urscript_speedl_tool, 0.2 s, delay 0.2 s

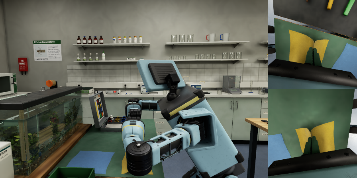R 5 507 1098, 0 100 -1, 100 0 -3, 2. L -5 506 918, -1 100 1, -100 -1 3, 2. Base. Camera 579, 0 12 99, 100 1 0

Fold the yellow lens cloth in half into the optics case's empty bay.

speedl(in_tool([0.010, -0.021, -0.121, 0.00, -0.01, -0.11]), a=5) # right
rq_move(243) # right
speedl(in_tool([-0.006, -0.001, -0.121, 0.00, 0.00, -0.16]), a=5) # left
rq_move(243) # left
set_base([0.000, 0.000, 0.00])
